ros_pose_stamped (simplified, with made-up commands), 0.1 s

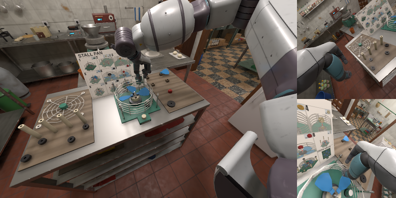R 701 -308 153, 2 2 -100, 25 -97 -2, 14, tips 21 34 153, 23 82 155, 9 55 92. L 620 439 283, 1 -1 -100, -93 38 -1, 18, tips 21 -31 153, 23 -84 155, 9 -54 93. Base. Head -33 45. Camera 226 -44 496, 60 -39 -70, -54 -84 0
right_pose: {position: {x: 0.7013, y: -0.3082, z: 0.1526}, orientation: {x: -0.992, y: -0.125, z: -0.009, w: 0.010}}
right_gripper: {position: 0.0138}
right_thumb: {thumb_x: 0.0213, thumb_y: 0.0342, thumb_z: 0.1529}
right_index: {index_x: 0.0229, index_y: 0.0819, index_z: 0.1549}
right_middle: {middle_x: 0.0090, middle_y: 0.0549, middle_z: 0.0919}
left_pose: {position: {x: 0.6197, y: 0.4393, z: 0.2829}, orientation: {x: -0.557, y: 0.830, z: -0.007, w: 0.000}}
left_gripper: {position: 0.0176}
left_thumb: {thumb_x: 0.0215, thumb_y: -0.0313, thumb_z: 0.1530}
left_index: {index_x: 0.0231, index_y: -0.0844, index_z: 0.1551}
left_middle: {middle_x: 0.0086, middle_y: -0.0542, middle_z: 0.0930}
base: {forward: 0.0000, left: 0.0000, turn_left: 0.000}
head: {pan: -0.576, tilt: 0.780}

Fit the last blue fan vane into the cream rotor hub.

right_pose: {position: {x: 0.7146, y: -0.3610, z: 0.1505}, orientation: {x: -0.977, y: -0.212, z: -0.008, w: 0.010}}
right_gripper: {position: 0.0135}
right_thumb: {thumb_x: 0.0213, thumb_y: 0.0344, thumb_z: 0.1529}
right_index: {index_x: 0.0224, index_y: 0.0824, index_z: 0.1548}
right_middle: {middle_x: 0.0080, middle_y: 0.0540, middle_z: 0.0927}
left_pose: {position: {x: 0.6198, y: 0.4387, z: 0.2835}, orientation: {x: -0.558, y: 0.830, z: -0.006, w: 0.001}}
left_gripper: {position: 0.0179}
left_thumb: {thumb_x: 0.0216, thumb_y: -0.0309, thumb_z: 0.1531}
left_index: {index_x: 0.0230, index_y: -0.0847, index_z: 0.1552}
left_middle: {middle_x: 0.0086, middle_y: -0.0542, middle_z: 0.0931}
